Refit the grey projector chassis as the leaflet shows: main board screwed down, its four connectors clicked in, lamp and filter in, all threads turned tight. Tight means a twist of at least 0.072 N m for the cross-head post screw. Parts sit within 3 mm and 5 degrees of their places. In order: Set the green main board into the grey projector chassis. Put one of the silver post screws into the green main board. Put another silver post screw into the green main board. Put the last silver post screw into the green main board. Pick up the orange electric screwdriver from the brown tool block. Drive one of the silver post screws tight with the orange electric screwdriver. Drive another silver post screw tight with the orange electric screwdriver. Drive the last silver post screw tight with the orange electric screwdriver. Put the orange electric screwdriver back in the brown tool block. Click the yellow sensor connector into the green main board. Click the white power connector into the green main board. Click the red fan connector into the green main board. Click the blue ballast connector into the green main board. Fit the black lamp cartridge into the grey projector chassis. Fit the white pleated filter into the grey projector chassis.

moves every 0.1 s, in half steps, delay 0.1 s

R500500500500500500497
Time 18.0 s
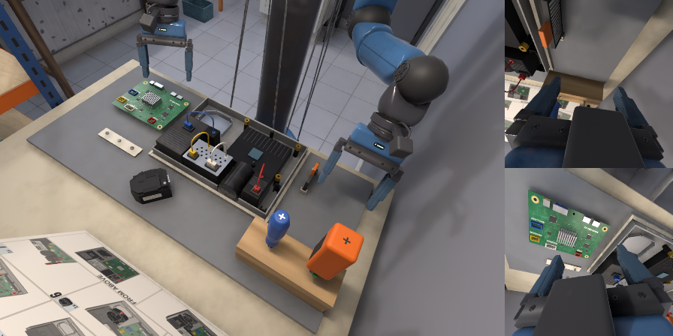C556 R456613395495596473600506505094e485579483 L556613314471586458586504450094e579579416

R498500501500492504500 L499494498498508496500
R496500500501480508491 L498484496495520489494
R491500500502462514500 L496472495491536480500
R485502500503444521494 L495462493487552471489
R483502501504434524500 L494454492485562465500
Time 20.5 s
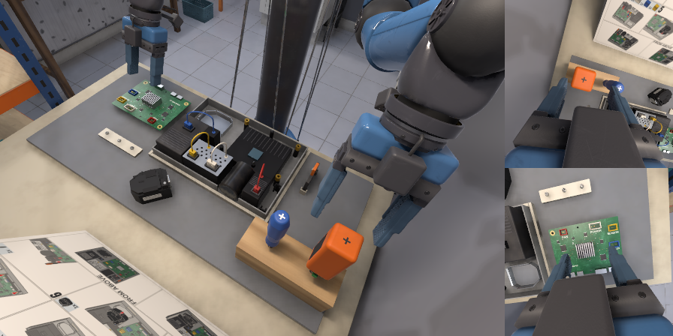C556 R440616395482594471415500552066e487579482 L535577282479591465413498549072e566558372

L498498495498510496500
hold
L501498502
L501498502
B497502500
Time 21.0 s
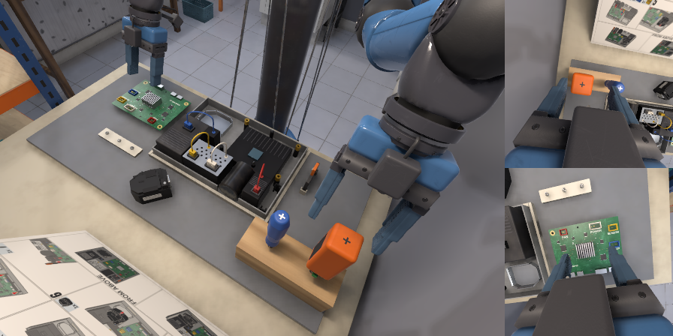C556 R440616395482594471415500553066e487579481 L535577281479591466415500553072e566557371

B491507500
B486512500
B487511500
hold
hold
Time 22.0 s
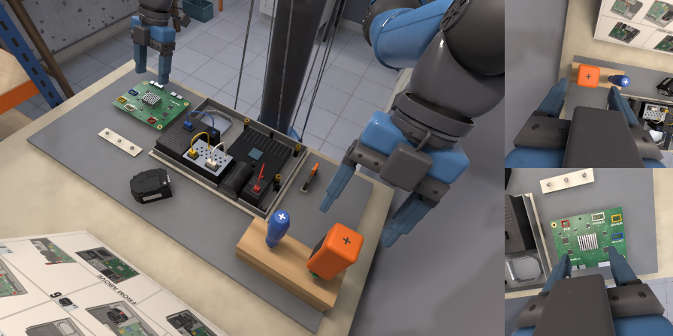C556 R445616398482594471415500553066e492579484 L539577284479592466415500552072e571558374

hold
hold
hold
R492516492
R489532485
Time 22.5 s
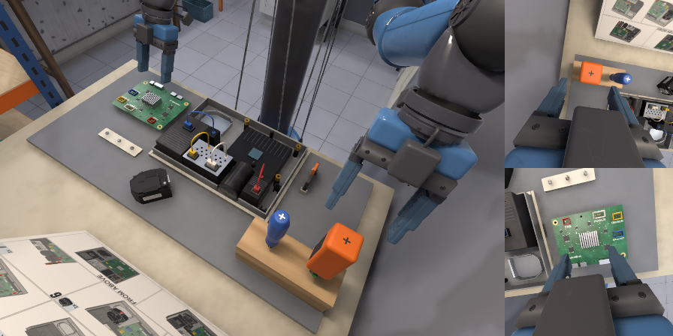C556 R446616398482594471415500553066e492579485 L541577284479591466415500552072e571558375

R484552479
R482566475
R487558482
R493542494
R497520499
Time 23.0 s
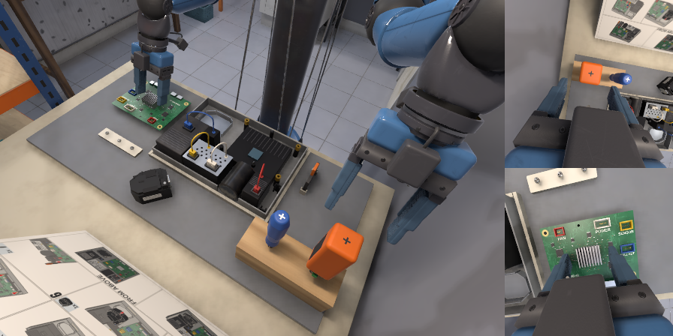C556 R442631393482594471415500553066e490580480 L541577284479591465415500552072e571558375

hold
hold
hold
hold
R500500500
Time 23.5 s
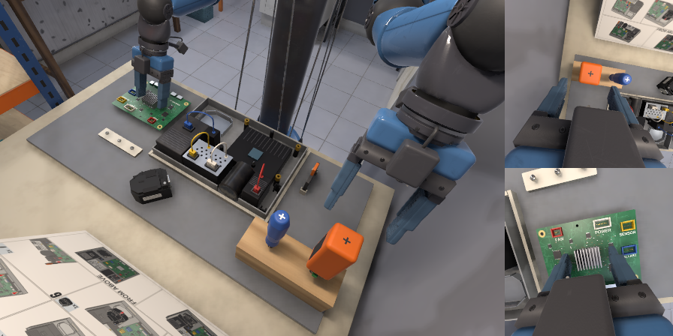C556 R442632393482594471415500553066e490580480 L541577284479591465415500552072e571558374

R500500500500500500460
R500500500500500500460
R500500500500500500460
hold
R500500500500500500460
R500500500500500500460
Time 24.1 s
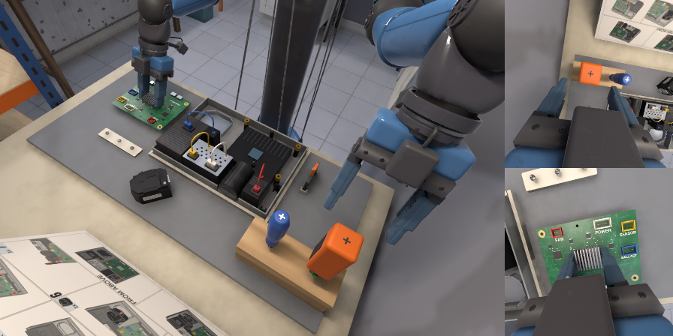C556 R442633393482594471415500553040e490580480 L541577284479591465415500552072e571558374

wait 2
R501492502
R503478503
R511456506
R526436510500498500500
R550434515
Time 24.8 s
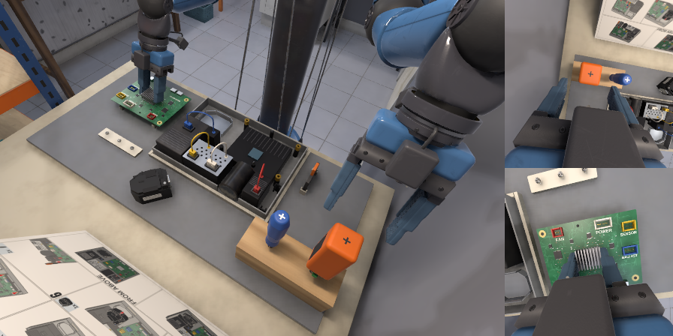C556 R444626394482594471415500552039e491579482 L540577284479591466415500552072e571558374

R574446520
R590460515
R596472505
R599482491
R598490474
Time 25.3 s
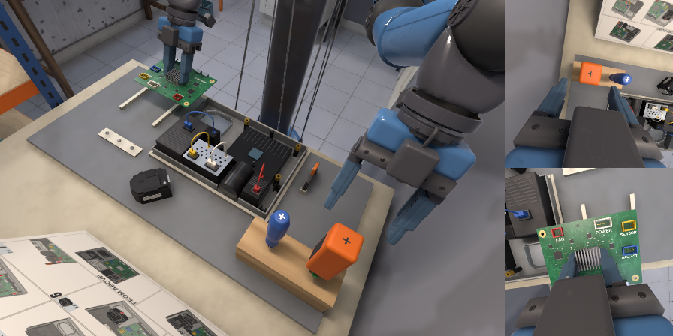C556 R463614397482594471415500552039e489578490 L541577284479591465415500552072e571558374

R597496462
R593498454
R591498449
R589498443
R584498439
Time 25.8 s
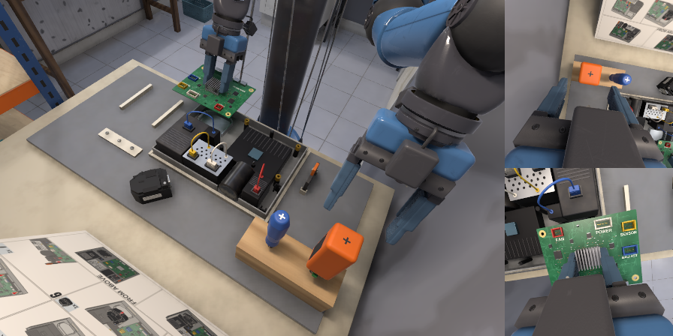C556 R489613386482594471415500552039e484580479 L540577284479591466415500552072e571558374

R581498436
R580498434
R579498432
R567500429
R545502423
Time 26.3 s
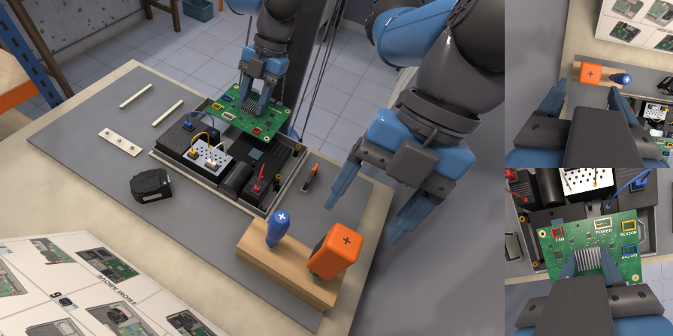C556 R513613366482594471415500552039e494578452 L541577284479591465415500552072e571558375

R522502431
R504502450
R496500471
R495498489
R497498499500500500500
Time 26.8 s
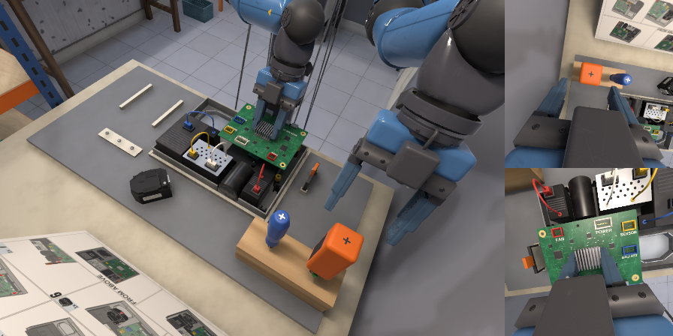C556 R517614353482594471415500552039e498574442 L541577284479591466415500552072e571558374

hold
hold
hold
R500510500
R501522502
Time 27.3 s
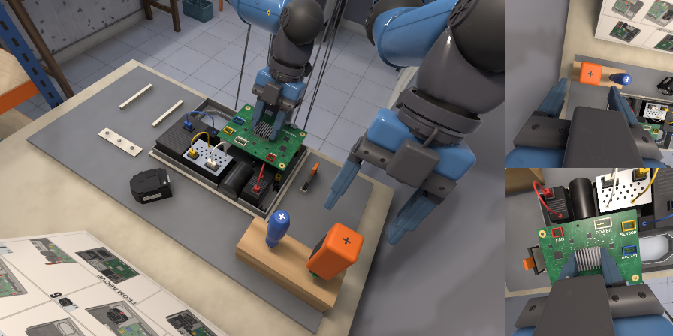C556 R517614353482594471415500552039e498574442 L541577284479591466415500552072e571558374

R501532502
R501534502
R501528502500502500500
R501518502
R500510500
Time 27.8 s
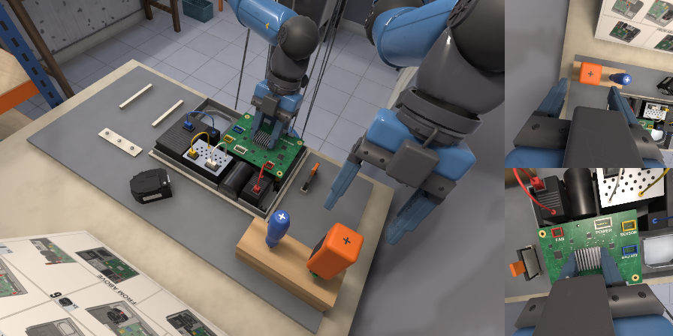C556 R517622353482594471415500553039e497575443 L541577284479591466415500552072e571558374

R500508500
hold
hold
hold
hold
R500502500500500500519
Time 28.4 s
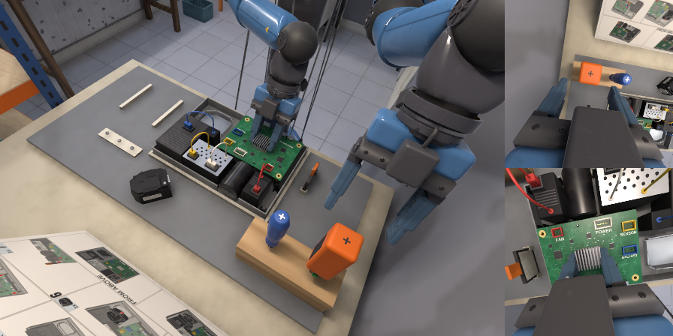C556 R517624353482594471415500553039e497575443 L541577284479591466415500552072e571558375

hold
hold
hold
hold
hold
R501490502
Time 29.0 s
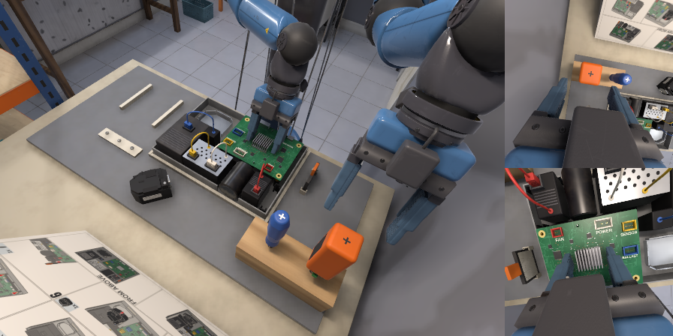C556 R517624352482594471415500553058e497575443 L541577284479591466415500552072e571558374

R499476503
R490454507
R473432512
R449426509
R428436499
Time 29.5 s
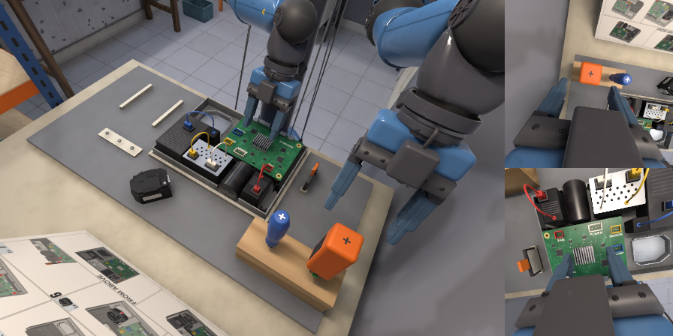C556 R513612354482594471415500552058e496575444 L541577284479591466415500552072e571558374

R411454491500498500492
R400470487500496500500
R396484492501494502483
R395492494501492502500
R395496496500492500486
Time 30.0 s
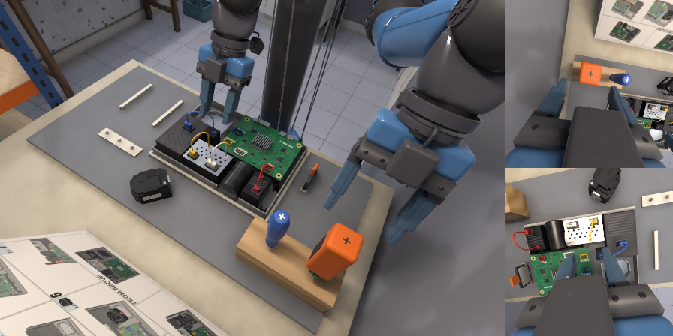C556 R484603352484594470412500548041e488576444 L541577284479591466415500552072e571558374

R396500498500492500500
R397506500501492502492
R398516502499492503500
R403532504498494501497
R411550507500496500500
